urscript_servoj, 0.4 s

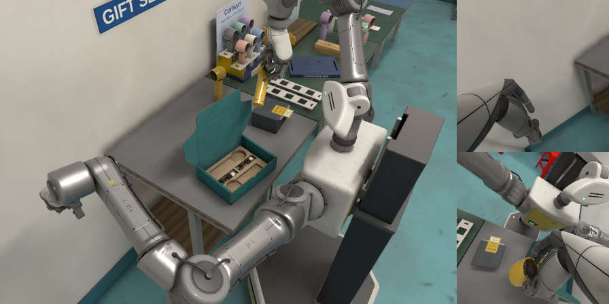R joints 146 63 -95 98 -31 97 81, 365 -89 336, 55 -8 -83, -79 27 -55, 43, tips 14 21 134, 26 81 136, 7 80 135, -12 46 60. L joints 81 107 -62 100 101 -69 16, 560 588 172, 0 0 -100, -100 1 0, 6, tips 17 -35 123, 18 -67 124, 7 -47 80, -11 -44 71. Torso joints 446. Base. Camera -93 815 963, 39 -58 -71, -83 -56 0
servoj([2.5399, 1.0938, -1.6593, 1.7159, -0.5409, 1.6900, 1.4160]) # right
rq_move(148) # right
set_thumb([0.014, 0.021, 0.134]) # right
set_index([0.026, 0.081, 0.136]) # right
set_middle([0.007, 0.080, 0.135]) # right
set_ring([-0.012, 0.046, 0.060]) # right
servoj([1.4092, 1.8697, -1.0828, 1.7440, 1.7634, -1.1985, 0.2766]) # left
rq_move(241) # left
set_thumb([0.017, -0.035, 0.123]) # left
set_index([0.018, -0.067, 0.124]) # left
set_middle([0.007, -0.047, 0.080]) # left
set_ring([-0.011, -0.044, 0.071]) # left
set_torso([0.446])
set_base([0.000, 0.000, 0.0000])

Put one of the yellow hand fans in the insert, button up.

servoj([2.4414, 1.1382, -1.6421, 1.9458, -0.4725, 1.2881, 1.6530]) # right
rq_move(185) # right
set_thumb([0.015, 0.045, 0.128]) # right
set_index([0.024, 0.066, 0.132]) # right
set_middle([0.007, 0.069, 0.132]) # right
servoj([1.4072, 1.8710, -1.0842, 1.7464, 1.7628, -1.1945, 0.2774]) # left
rq_move(240) # left
set_index([0.018, -0.066, 0.124]) # left
set_ring([-0.011, -0.044, 0.072]) # left
set_torso([0.447])
set_base([0.000, 0.000, -0.0002])
